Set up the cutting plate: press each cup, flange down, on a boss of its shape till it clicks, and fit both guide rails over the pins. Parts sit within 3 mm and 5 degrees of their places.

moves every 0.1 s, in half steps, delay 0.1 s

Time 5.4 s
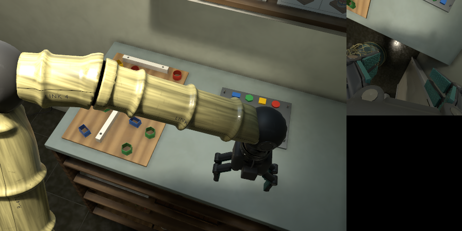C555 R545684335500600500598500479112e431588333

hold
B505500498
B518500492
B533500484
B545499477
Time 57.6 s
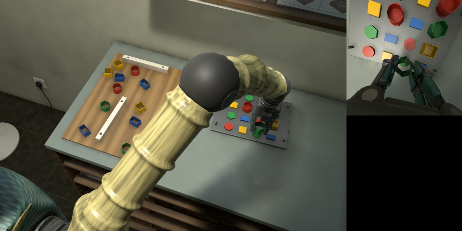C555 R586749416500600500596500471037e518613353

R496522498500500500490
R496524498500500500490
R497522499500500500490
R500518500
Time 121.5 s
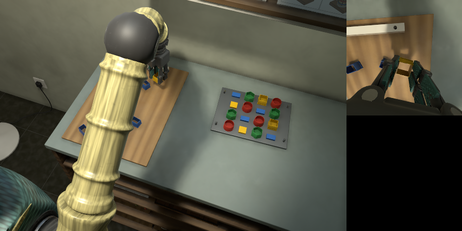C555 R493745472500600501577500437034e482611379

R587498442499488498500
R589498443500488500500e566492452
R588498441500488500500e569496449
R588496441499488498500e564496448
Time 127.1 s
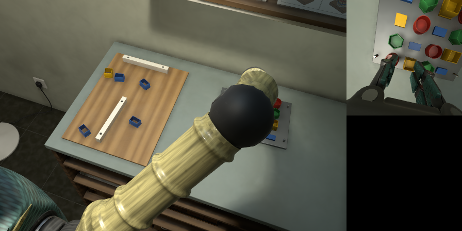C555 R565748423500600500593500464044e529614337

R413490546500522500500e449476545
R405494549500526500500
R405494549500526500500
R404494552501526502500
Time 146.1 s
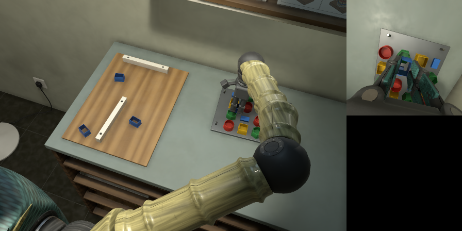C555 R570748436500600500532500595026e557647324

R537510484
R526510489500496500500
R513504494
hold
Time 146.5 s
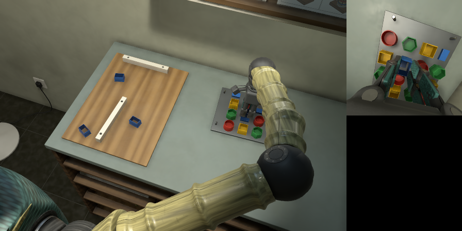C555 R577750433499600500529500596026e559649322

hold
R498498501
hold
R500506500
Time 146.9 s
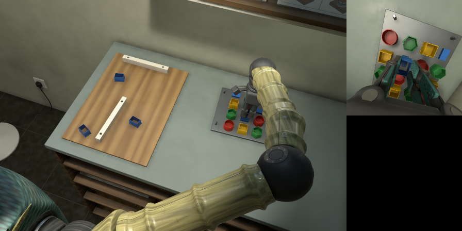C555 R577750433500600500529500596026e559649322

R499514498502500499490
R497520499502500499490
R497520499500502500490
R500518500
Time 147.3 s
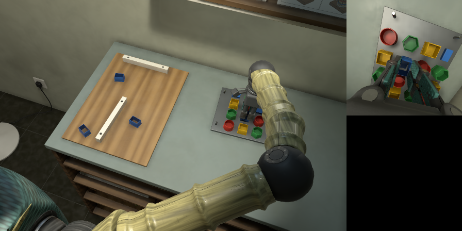C555 R577754433500600500529500596026e559650323

R500514500
R497510499
R497508499
R498514501e504510502
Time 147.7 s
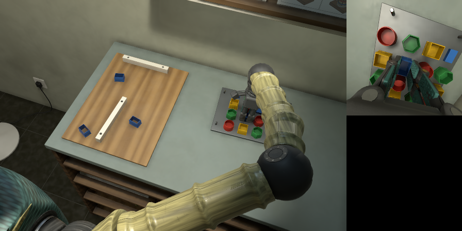C555 R577757433500600500529500596026e559651324

R500520500e505514504
R500524500e503512505
R500532500e503512508
R500534500e502510506
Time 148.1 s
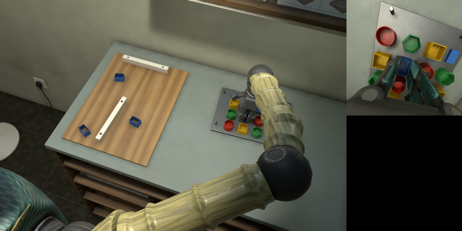C555 R577758433500600500529500596026e560652324

R500530500e502510506
R500512500e500502500
R500494500e499496496
R500490500e499496496
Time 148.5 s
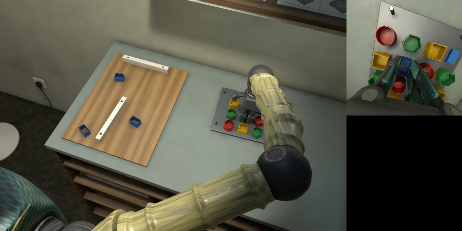C555 R577758433499600500529500596026e560652324

R498490501
hold
hold
R498490501499500498510
R498490501499500498509
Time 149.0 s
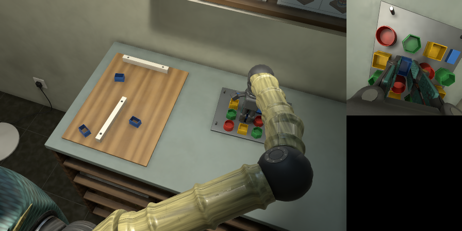C555 R577758433499600500529500596026e559652324

hold
hold
R499498498
R500492500
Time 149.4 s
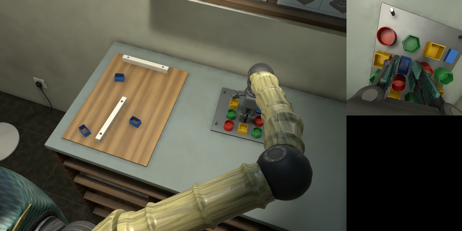C555 R577757433500600500529500596035e559651324

R498482501
R497470499
R489464498
R476464497
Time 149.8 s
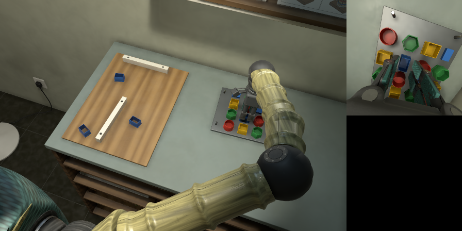C555 R576751433500600500529500596035e559649322

R457470498500502500503
R437476500500504500503e493480490
R418484498500506500500e491478494
R403488497500506500500e486472500
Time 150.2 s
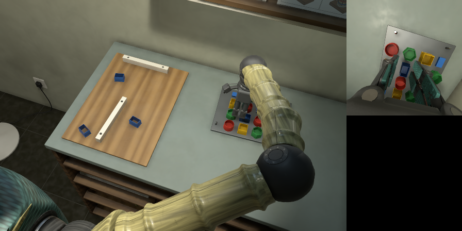C555 R564746433500600500532500595038e557644321

R394492495500506500500e483468507
R391494498500508500500e481468511
R391496498499508503500e478470518
R391496498499506503500e477470519
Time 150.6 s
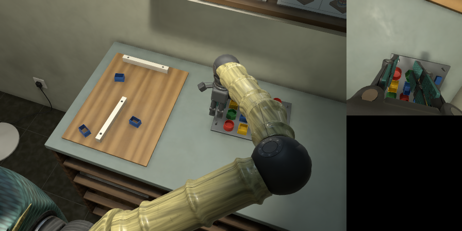C555 R541745432501600500537500593038e552637323

R393496496498506501500e474468523
R392496495498508501500e472468527
R390496496501508502500e470468531
R391498498501506502500e467468533
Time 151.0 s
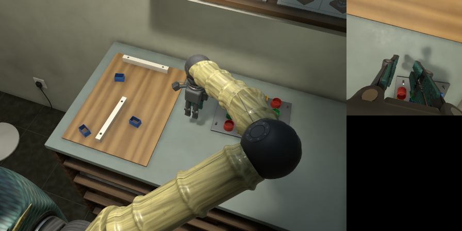C555 R517744431501600500542500591038e546629329

R391498498499506503500e463470538
R391500498498506501500e461470542
R391502498501506502500e456470545
R393506496501508502500e453472548
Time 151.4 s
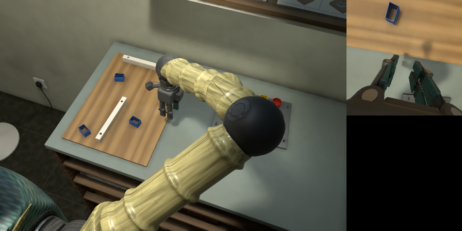C555 R494745430501600500546499589038e537622338

R398510497499508503500e454476549
R408512498499506503500e455482548
R424516496498504501500e461486542
R437516497500504500500e467492537
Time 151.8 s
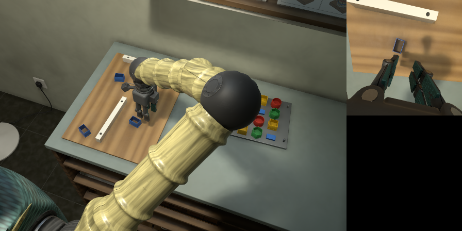C555 R475747430501600500551500586038e526617348

R450514498e474494530
R461510500499502503500e479496522
R476506500e487498514
R490502500e496500505
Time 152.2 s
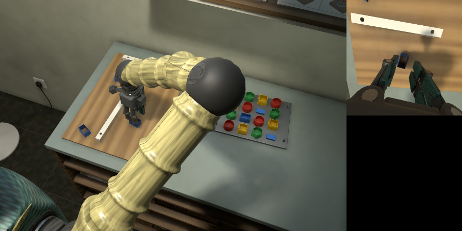C555 R466750430500600500552500585038e521616354

Re501500502
hold
hold
R501514497500504500500
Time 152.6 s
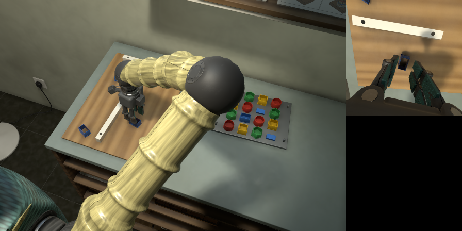C555 R466750430500600500552500585038e521616354

R501526494500506500500
R501532497
R500530500e499512516
R500524500e501512512
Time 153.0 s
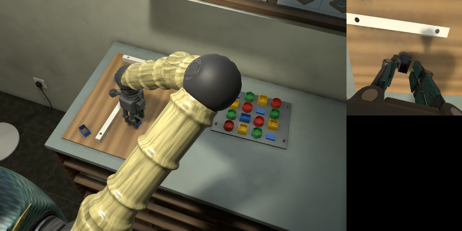C555 R466756429500600500554500584038e520618357

R500516500e501506509
R500508500e499502506
Re499500503
hold
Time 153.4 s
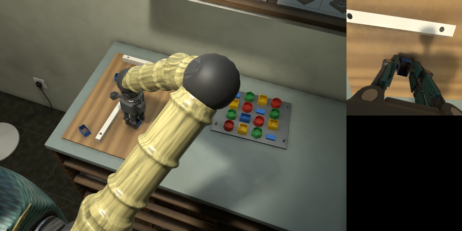C555 R466758429500600500554500584038e520619359

R499500498502500499487
hold
R498500501500500500500
hold
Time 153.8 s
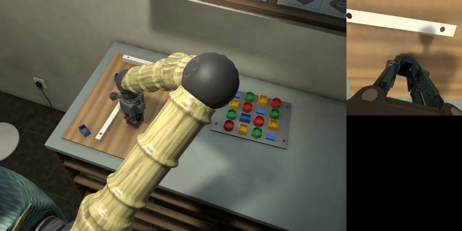C555 R466758429500600500554500584026e520618359

R500498500
R500492500
R499484498
R500474500
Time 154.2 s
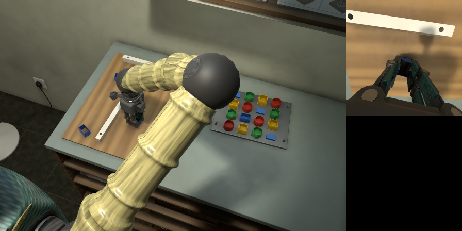C555 R466757429500600500554500584026e520618358

R503466501
R513460505e517494471
R528462509500498500500
R549472515500496500500
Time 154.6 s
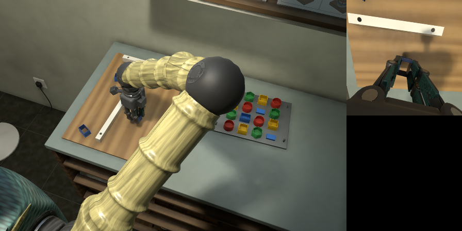C555 R469749430500600500554500584026e523617352

R565482520500494500500
R583488528500494500500e542528473
R593492533499494498500e546534475
R602496534499492498500
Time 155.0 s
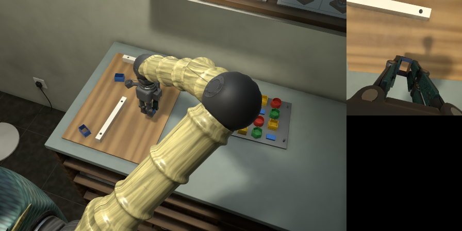C555 R486746435500600500550500587026e532622346

R602496534502492499500
R599496534502492499500
R599496534501492497500e531534488
R600498535501492497500
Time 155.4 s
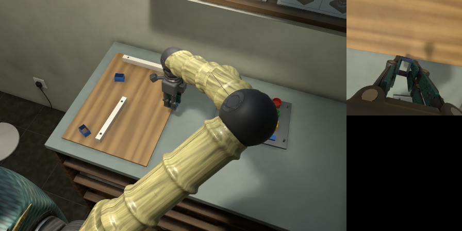C555 R508745443500600500544500590026e540629342

R600500535502492499500
R600496535502492499500
R599496534501492497500e519532504
R599500534501494497500e519536506
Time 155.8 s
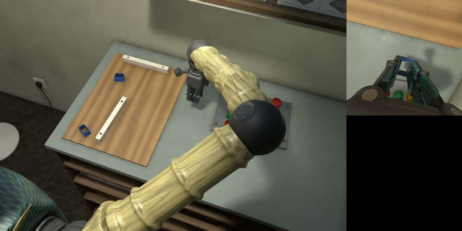C555 R530745450500600500539500592026e545637342

R600504532500494500500
R600504535500492500500
R597506535501492497500
R587510530501494497500
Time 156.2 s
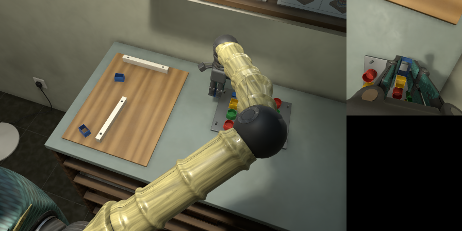C555 R552746457499600499534501594026e548645346

R576514525502494499500e509536520
R564514522502494499500e508534519
R551514518e504528517
R537512515501498497500
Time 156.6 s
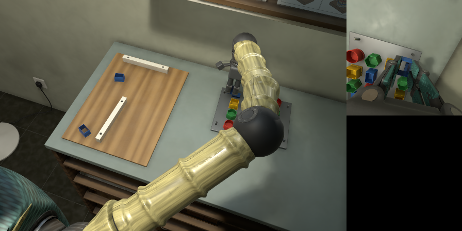C555 R567749462499600499530501595026e549652350

R527508511
R513504505502498499500
hold
hold
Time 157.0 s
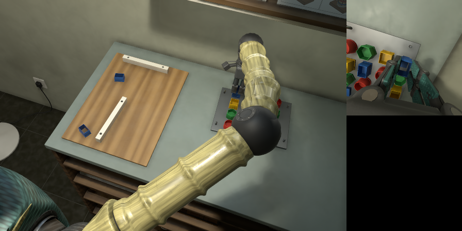C555 R571751464499600500529500596026e549654352

hold
hold
R499508503
R502516503500500500490
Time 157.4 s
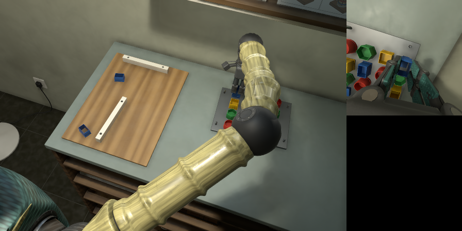C555 R571751464500600500529500596026e549654352

R501522502500500500490
R498522501500500500490
R497518499
R498512501
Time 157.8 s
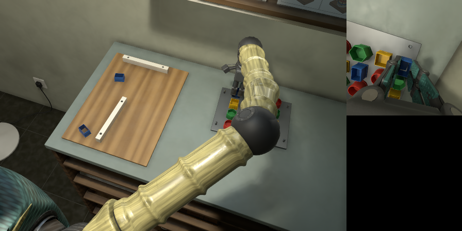C555 R571756464500600500529500596026e549656353

R498510501
R500510500
R498516501
R498522501
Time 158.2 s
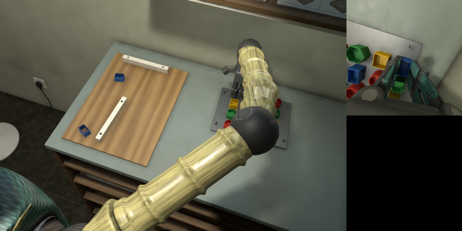C555 R572758464500600500529500596026e549657354

R497528499
R498536501
R498538501
R498532501
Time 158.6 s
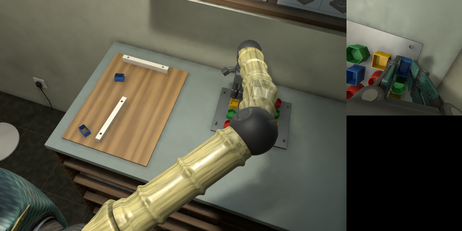C555 R572759464500600500529500596026e549658354

R498516501
R498498501e503500493
R498494501
hold
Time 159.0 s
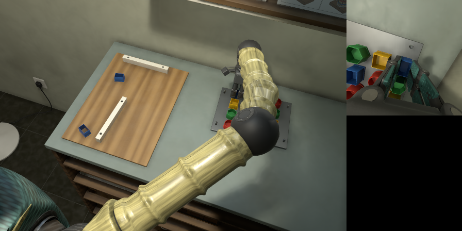C555 R572759464500600500529500596026e550658353

hold
R497494502500500500510
R497494502500500500509
hold
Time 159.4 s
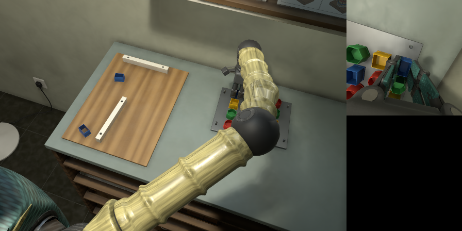C555 R571758464500600500529500596036e550657353

hold
R499496498
R499490498
R498480501
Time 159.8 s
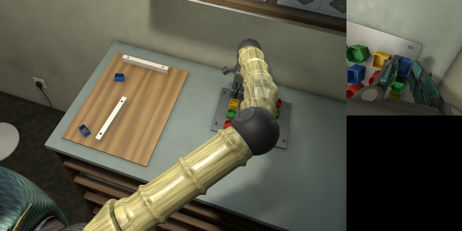C555 R571757464500600500529500596035e550657353

R498470501
R491464497
R477464492499502498500
R458468488499504498503
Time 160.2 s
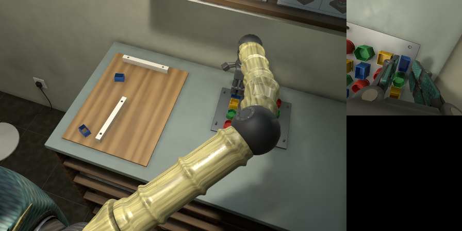C555 R569750463500600500530500596035e549653351

R437476483500506500503e498470477
R421484477500508500503e499468474
R406490473498508501500e494464477
R396490470498508501500e489460481
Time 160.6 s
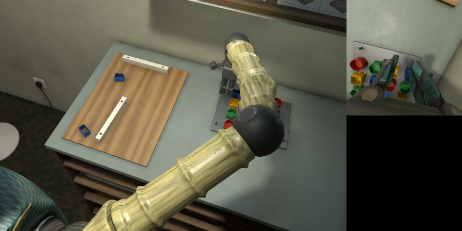C555 R553747459501600500535500594038e548645346

R391492469498510501500e486460483
R392494468501510502500e482460488
R393498469499510503500e481464494
R395498471498510501500e480468499
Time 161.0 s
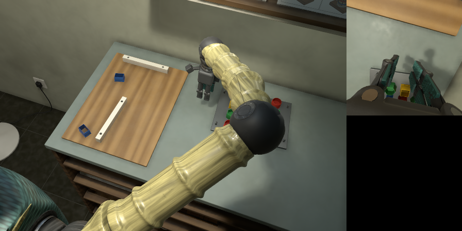C555 R530746452500600501542499591038e544636344

R395498471498510501500
R392496470498510501500
R393496469499510503500
R393498469499510503500e470468509
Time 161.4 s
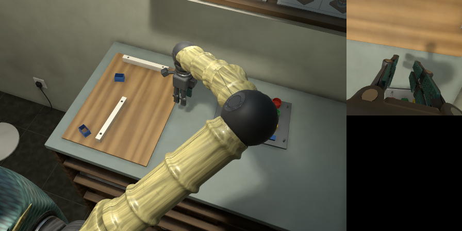C555 R507745445501600500549500587038e538628345

R395498468498510501500e468468513
R395498468498510501500e461466517
R392498470501510502500e456464521
R392498470500510500500e453466523
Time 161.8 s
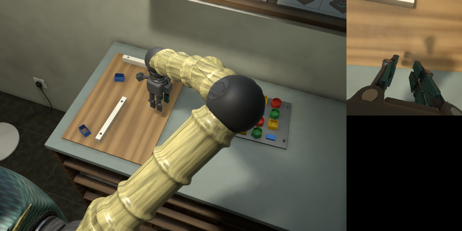C555 R485745439501600500555499583038e529620348

R393498469498510501500e449466525
R395498471499510503500e445466526
R395496471499510503500e442466528
R393498469498510501500e437468529
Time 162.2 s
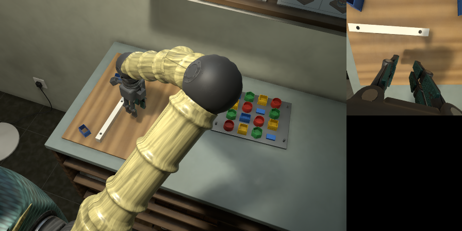C555 R462744432501600500561499579038e516612354

R395502468498510501500e434470531
R393504469499508503500e430472532
R395506471501508502500e425474532
R400510472500510500500
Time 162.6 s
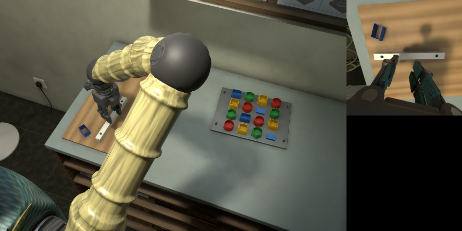C555 R439745425501600500567499574038e500605361

R411512474498508501500
R425514479499506503500
R439516482499506503500
R451514485
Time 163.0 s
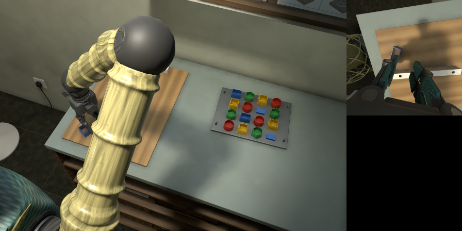C555 R422748420501600500571500570038e484602367

R463510489500504500500e471500515
R477506494e484502511
R491504497e496502505
Re501502502
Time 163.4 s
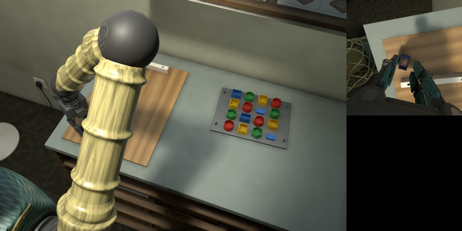C555 R417750419501600500572499569038e479602369

hold
hold
R501512502
R503524501498502501500
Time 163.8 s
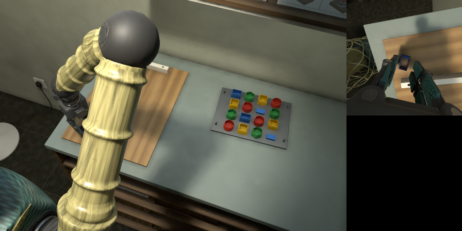C555 R417751419501600500572499569038e479602370

R503530501
R502530499
R499524498
R497516499
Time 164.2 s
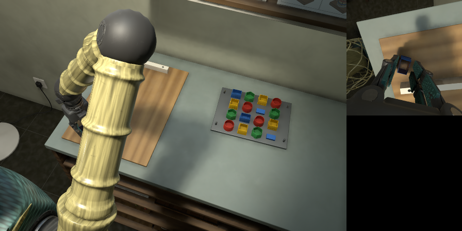C555 R417757419500600499573500569038e477605374

R500510500
hold
hold
R500498500500500500487
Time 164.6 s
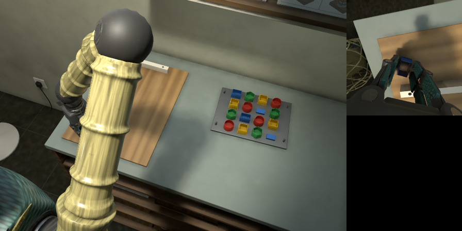C555 R417758419500600499573500569038e476605375

hold
hold
hold
hold
R500494500
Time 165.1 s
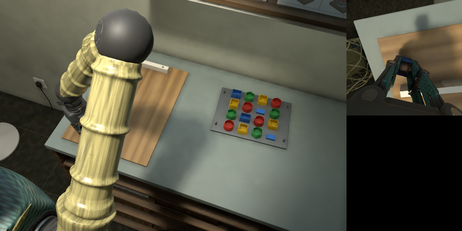C555 R418758419500600499573500569026e476605375

R500486500
R500474500
R500464500
R512460499501506502500
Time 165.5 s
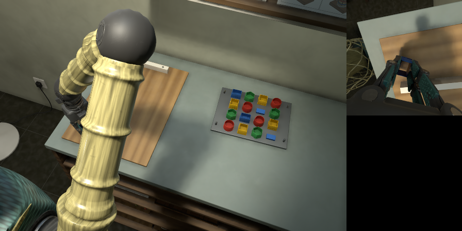C555 R418753419500600499573500568026e479603371

R526462499502512499500
R544472496500518500500
R558482499500524500500e541490464
R575490499500530500500
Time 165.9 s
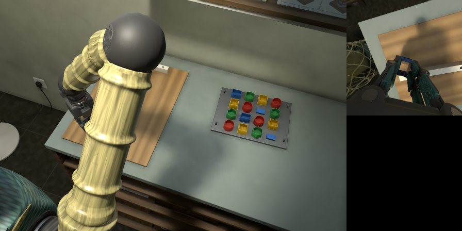C555 R426747419500600500581500558026e485599363

R585494497500534500500
R589496494500536500500
R589498494499538498500e534492462
R589498499499538498500
